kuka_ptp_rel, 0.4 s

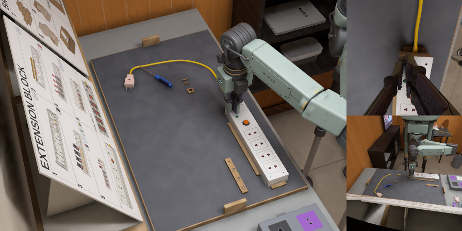R joints -68 95 77 132 77 97 17, 571 7 67, 0 0 -100, -99 -12 0, 4. Torso joints 606. Base. Camera 972 861 1124, -17 -63 -76, -96 28 -2

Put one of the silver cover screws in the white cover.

PTP_REL {A1 0.95, A2 -0.62, A3 -0.17, A4 -0.75, A5 0.47, A6 0.79, A7 48.62}
GRIP(0.0)
